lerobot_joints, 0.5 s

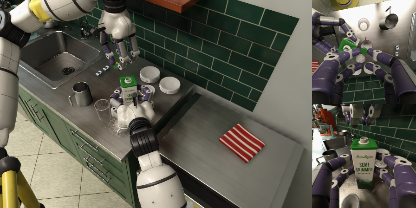R joints 65 -12 -62 89 -129 45 -80, 592 514 144, 18 95 -26, 98 -19 0, 59, tips 29 -42 234, 29 43 234, -29 43 234, -29 -42 234. L joints 143 60 -114 90 -65 113 137, 595 602 278, 0 0 -100, -30 95 0, 20, tips 30 22 234, 29 -24 234, -29 -17 232, -29 17 232. Torso joints 499. Camera 372 -210 910, 30 60 -74, 90 -43 2
{"right_j1.pos": 65.4, "right_j2.pos": -11.5, "right_j3.pos": -62.1, "right_j4.pos": 89.3, "right_j5.pos": -129.3, "right_j6.pos": 45.1, "right_j7.pos": -80.3, "right_grip.pos": 29, "right_thumb_x.pos": 29.5, "right_thumb_y.pos": -41.8, "right_thumb_z.pos": 233.8, "right_index_x.pos": 29.5, "right_index_y.pos": 43.1, "right_index_z.pos": 233.9, "right_middle_x.pos": -29.5, "right_middle_y.pos": 43.4, "right_middle_z.pos": 233.9, "right_ring_x.pos": -29.5, "right_ring_y.pos": -42.1, "right_ring_z.pos": 233.7, "left_j1.pos": 142.5, "left_j2.pos": 60.2, "left_j3.pos": -113.8, "left_j4.pos": 89.7, "left_j5.pos": -65.0, "left_j6.pos": 112.8, "left_j7.pos": 136.8, "left_grip.pos": 10, "left_thumb_x.pos": 29.6, "left_thumb_y.pos": 22.1, "left_thumb_z.pos": 234.1, "left_index_x.pos": 29.5, "left_index_y.pos": -23.5, "left_index_z.pos": 234.3, "left_middle_x.pos": -29.5, "left_middle_y.pos": -17.0, "left_middle_z.pos": 231.8, "left_ring_x.pos": -29.5, "left_ring_y.pos": 17.4, "left_ring_z.pos": 231.9, "t1.pos": 498.6}

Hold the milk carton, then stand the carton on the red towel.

{"right_j1.pos": 65.4, "right_j2.pos": -11.5, "right_j3.pos": -62.1, "right_j4.pos": 89.3, "right_j5.pos": -129.4, "right_j6.pos": 45.1, "right_j7.pos": -80.3, "right_grip.pos": 22, "right_thumb_x.pos": 29.5, "right_thumb_y.pos": -13.1, "right_thumb_z.pos": 224.5, "right_index_x.pos": 29.5, "right_index_y.pos": 2.7, "right_index_z.pos": 219.9, "right_middle_x.pos": -29.5, "right_middle_y.pos": 2.5, "right_middle_z.pos": 219.5, "right_ring_x.pos": -29.5, "right_ring_y.pos": -2.9, "right_ring_z.pos": 219.7, "left_j1.pos": 142.1, "left_j2.pos": 55.5, "left_j3.pos": -115.0, "left_j4.pos": 90.9, "left_j5.pos": -61.9, "left_j6.pos": 108.4, "left_j7.pos": 144.1, "left_grip.pos": 3, "left_thumb_x.pos": 29.6, "left_thumb_y.pos": 18.1, "left_thumb_z.pos": 232.5, "left_index_x.pos": 29.5, "left_index_y.pos": -16.6, "left_index_z.pos": 232.1, "left_middle_x.pos": -29.5, "left_middle_y.pos": -16.6, "left_middle_z.pos": 231.9, "left_ring_x.pos": -29.5, "left_ring_y.pos": 16.9, "left_ring_z.pos": 231.9, "t1.pos": 498.8}
